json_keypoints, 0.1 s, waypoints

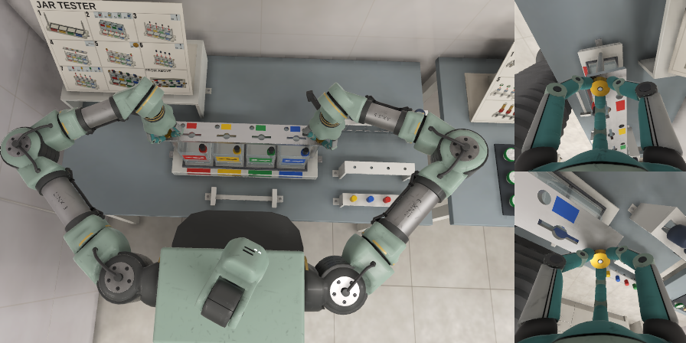R 450 -226 236, 0 0 -100, 3 -100 0, 22, tips 0 -19 146, 17 8 146, -17 11 146. L 451 229 236, 0 1 -100, 94 34 0, 23, tips 0 19 146, 16 -11 146, -16 -10 146. Base. Camera 80 -44 1283, 24 0 -97, 3 -100 0
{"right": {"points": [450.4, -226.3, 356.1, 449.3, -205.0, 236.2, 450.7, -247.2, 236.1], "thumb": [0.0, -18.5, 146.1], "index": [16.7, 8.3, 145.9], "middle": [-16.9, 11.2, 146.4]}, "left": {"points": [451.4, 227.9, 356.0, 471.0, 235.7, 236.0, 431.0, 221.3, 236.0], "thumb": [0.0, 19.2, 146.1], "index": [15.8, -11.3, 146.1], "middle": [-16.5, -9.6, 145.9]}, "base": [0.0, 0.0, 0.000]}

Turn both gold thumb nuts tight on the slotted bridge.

{"right": {"points": [449.2, -226.8, 356.9, 458.5, -215.9, 236.9, 439.2, -236.7, 236.9], "thumb": [0.0, -4.6, 139.7], "index": [-2.6, 1.5, 135.9], "middle": [1.1, -2.3, 135.9]}, "left": {"points": [450.2, 228.8, 357.1, 463.0, 222.4, 237.2, 438.5, 235.4, 237.1], "thumb": [0.0, 5.3, 139.7], "index": [-1.1, 1.7, 136.1], "middle": [0.2, 0.1, 136.6]}, "base": [-0.2, 0.3, 0.000]}
